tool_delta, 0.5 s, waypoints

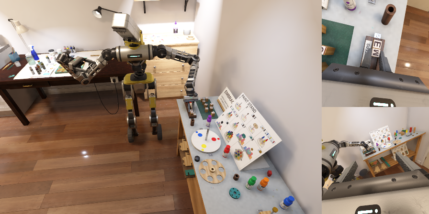R -508 569 1108, 96 19 -22, -23 3 -97, 110. L 224 943 1054, 5 86 -52, -100 0 -9, 21. Base. Camera 983, -1 65 76, 100 2 0

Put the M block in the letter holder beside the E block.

L500500501500500500510 B500500500
